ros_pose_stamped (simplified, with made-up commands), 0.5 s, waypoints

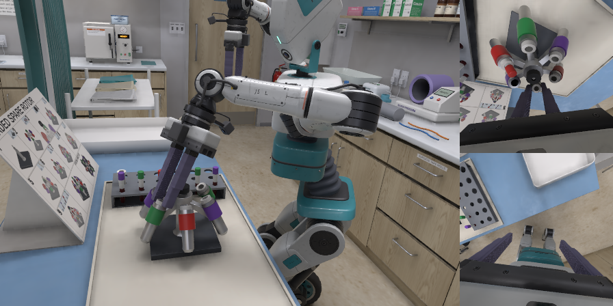R 299 57 281, 0 0 -100, 0 -100 0, 128. L 290 644 125, 24 44 -87, -87 49 1, 26. Base. Camera 13 1221 486, 22 -90 -37, -96 -26 6
right_pose: {position: {x: 0.2990, y: 0.0572, z: 0.2809}, orientation: {x: -1.000, y: 0.000, z: 0.000, w: 0.000}}
right_gripper: {position: 0.1280}
left_pose: {position: {x: 0.2896, y: 0.6439, z: 0.1251}, orientation: {x: -0.486, y: 0.836, z: 0.134, w: 0.219}}
left_gripper: {position: 0.0261}
base: {forward: 0.0000, left: 0.0000, turn_left: 0.000}

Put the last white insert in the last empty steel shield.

right_pose: {position: {x: 0.2991, y: 0.0574, z: 0.2809}, orientation: {x: -1.000, y: 0.000, z: 0.000, w: 0.000}}
left_pose: {position: {x: 0.2896, y: 0.6394, z: 0.1335}, orientation: {x: -0.489, y: 0.834, z: 0.134, w: 0.217}}
left_gripper: {position: 0.0338}
